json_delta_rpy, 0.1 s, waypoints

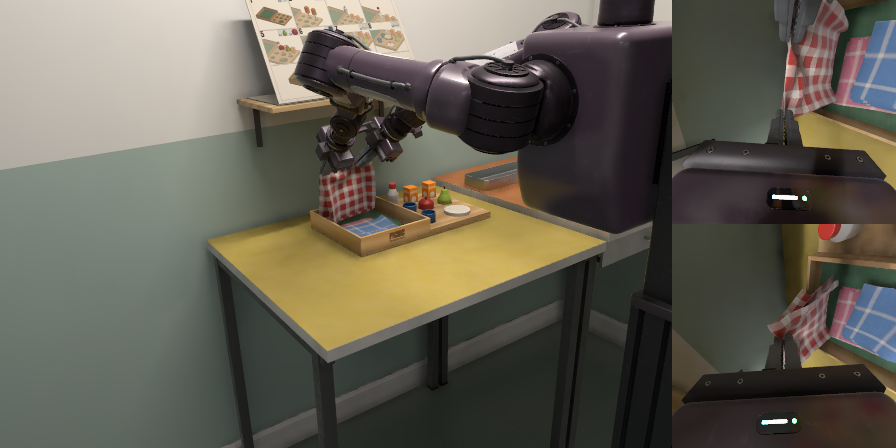R 754 16 171, 66 33 -67, -71 -1 -70, 3. L 754 122 170, 70 -6 -71, -71 0 -70, 2. Base. Camera -456 785 539, 81 -46 -35, -51 -86 -6

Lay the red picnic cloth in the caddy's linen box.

{"right": {"position": {"x": 1.7, "y": -0.4, "z": -9.9}, "rotation": {"roll": -0.1, "pitch": 0.7, "yaw": -0.1}, "grip": 0.05}, "left": {"position": {"x": 1.6, "y": -0.7, "z": -9.9}, "rotation": {"roll": 0.0, "pitch": 1.3, "yaw": 0.0}, "grip": 0.00}, "base": {"forward": -0.1, "left": -0.4, "turn_left": 0.0}}
